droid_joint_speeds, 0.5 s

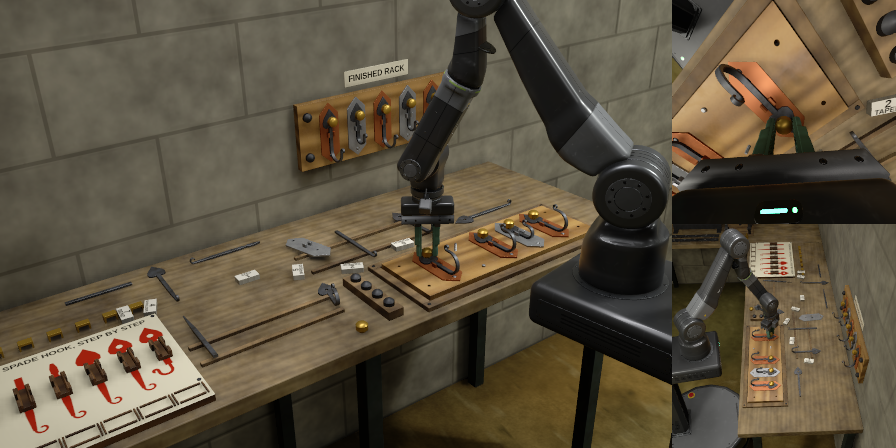R joints -22 46 106 0 28 68, 454 90 849, 0 0 -100, 71 70 0, 24. Torso joints 501. Base. Camera -456 1108 1572, 69 -58 -43, -66 -75 -5

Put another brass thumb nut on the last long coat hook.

[0.00, 0.00, -0.01, 0.01, 0.01, 2.19, 0.86, 0.000, 0.000, 0.000, 0.000]
